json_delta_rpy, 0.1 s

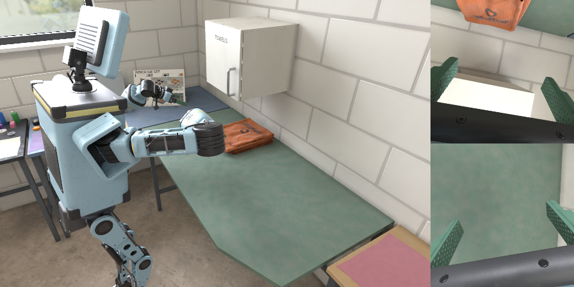R 473 -233 257, 61 -5 -79, 79 -8 61, 110. L 560 175 331, 85 -20 -49, 22 97 0, 110. Base. Camera -237 -1092 950, 54 66 -52, 77 -64 -1

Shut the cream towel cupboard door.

{"left": {"position": {"x": -3.8, "y": 13.6, "z": -10.0}, "rotation": {"roll": 0.2, "pitch": 1.5, "yaw": 0.4}}}
